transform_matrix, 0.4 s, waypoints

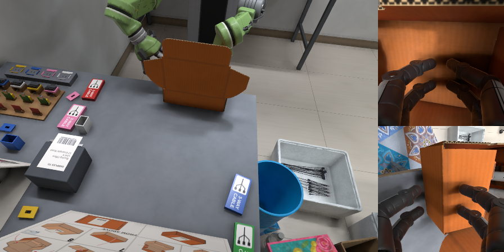R 518 -129 81, 3 54 -84, 3 84 54, 53, tips 19 -35 147, 18 34 146, -18 33 146, -18 -35 147. L 524 34 20, 0 -17 -99, 3 98 -17, 13, tips 18 15 146, 18 -15 146, -18 -15 146, -18 16 147. Base. Camera 1183 47 634, -61 -7 -79, -16 99 3
right matrix: -0.999 0.034 0.027 0.518 0.043 0.838 0.544 -0.129 -0.004 0.545 -0.838 0.081; gripper: 0.053; thumb: 0.019 -0.035 0.147; index: 0.018 0.034 0.146; middle: -0.018 0.033 0.146; ring: -0.018 -0.035 0.147
left matrix: -0.999 0.032 -0.002 0.524 0.032 0.985 -0.171 0.034 -0.003 -0.171 -0.985 0.020; gripper: 0.013; thumb: 0.018 0.015 0.146; index: 0.018 -0.015 0.146; middle: -0.018 -0.015 0.146; ring: -0.018 0.016 0.147
base: 0.000 0.000 0.000

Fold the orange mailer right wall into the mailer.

right matrix: -0.999 0.039 0.017 0.519 0.042 0.925 0.378 -0.110 -0.001 0.378 -0.926 0.065; gripper: 0.012; thumb: 0.019 -0.015 0.141; index: 0.018 0.005 0.138; middle: -0.018 0.004 0.138; ring: -0.018 -0.006 0.139
left matrix: -0.999 0.033 -0.007 0.523 0.034 0.984 -0.174 0.036 0.001 -0.174 -0.985 0.009; gripper: 0.023; thumb: 0.018 0.024 0.150; middle: -0.018 -0.015 0.147; ring: -0.018 0.021 0.148
